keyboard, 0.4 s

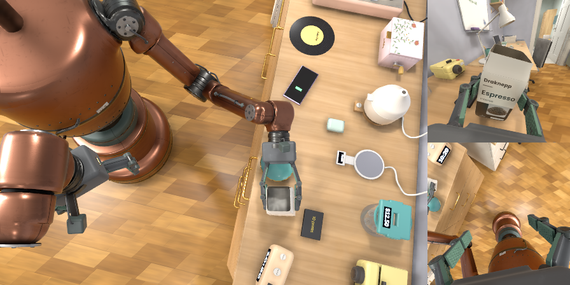R -232 655 84, 0 100 0, -85 0 -53, 138. L 204 916 72, 3 25 -97, -95 30 5, 76. Camera 1022, 0 96 27, 100 0 0

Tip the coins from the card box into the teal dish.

L> d22 r9 w41 i1 q8 l13 x2
